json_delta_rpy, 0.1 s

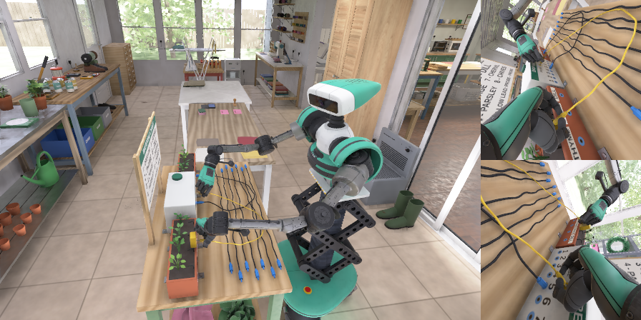R 657 2 95, 47 2 -88, -4 100 0, 1, tips 18 35 107, 19 56 108, 7 45 62, -10 43 56, -22 42 51. L 655 299 95, 38 -1 -93, 1 100 -1, 0, tips 18 -35 106, 19 -55 108, 7 -45 62, -10 -43 55, -22 -41 51. Base. Camera 640 1030 864, -14 -86 -49, -99 14 3

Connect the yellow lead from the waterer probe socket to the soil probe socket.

{"right": {"position": {"x": 1.1, "y": 0.5, "z": -0.2}, "grip": 0.00}, "left": {"position": {"x": -0.3, "y": 0.4, "z": 1.9}}}
